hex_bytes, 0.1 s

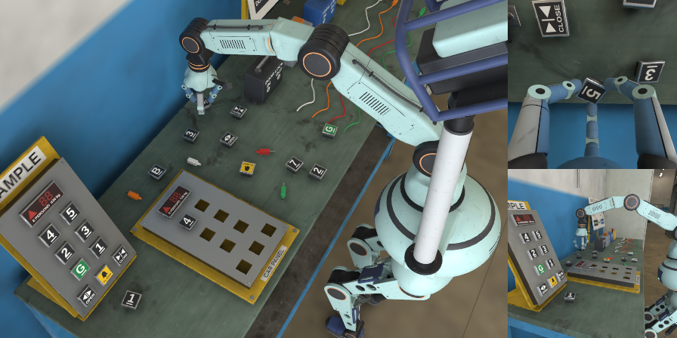R -124 1207 1105, 0 100 0, -86 0 -51, 39, tips 0 -27 145, 25 14 146, -24 13 146. Base. Camera 1263, 2 81 58, 100 -2 0

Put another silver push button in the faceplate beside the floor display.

8D981B74A7FD7FD86CD46800800800800800800800800800800800800
